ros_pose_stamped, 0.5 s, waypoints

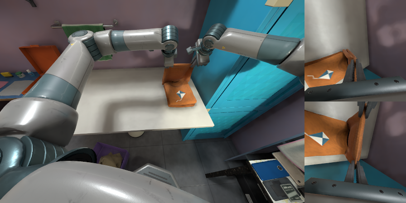R 805 -42 204, 56 13 -82, 76 31 57, 8. L 739 118 204, 58 7 -81, 76 31 57, 7. Base. Head 18 50. Camera 130 24 569, 61 20 -77, 31 -95 0
right_pose: {position: {x: 0.8046, y: -0.0420, z: 0.2038}, orientation: {x: 0.542, y: 0.785, z: 0.221, w: 0.204}}
right_gripper: {position: 0.0078}
left_pose: {position: {x: 0.7391, y: 0.1178, z: 0.2044}, orientation: {x: 0.550, y: 0.776, z: 0.207, w: 0.228}}
left_gripper: {position: 0.0072}
base: {forward: 0.0000, left: 0.0000, turn_left: 0.000}
head: {pan: 0.312, tilt: 0.874}

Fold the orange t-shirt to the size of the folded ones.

right_pose: {position: {x: 0.7884, y: -0.0506, z: 0.1987}, orientation: {x: 0.532, y: 0.793, z: 0.221, w: 0.198}}
right_gripper: {position: 0.0063}
left_pose: {position: {x: 0.7196, y: 0.1086, z: 0.1989}, orientation: {x: 0.542, y: 0.783, z: 0.206, w: 0.224}}
left_gripper: {position: 0.0055}
